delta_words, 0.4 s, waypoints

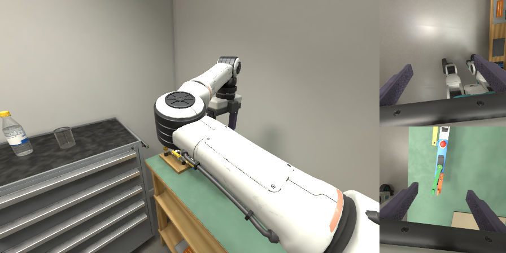R 118 300 521, 0 100 0, 78 0 62, 100. L -343 242 64, 0 100 0, 77 0 64, 128. Base. Head -40 25. Camera 561, 0 42 91, 100 0 0

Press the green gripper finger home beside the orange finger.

done
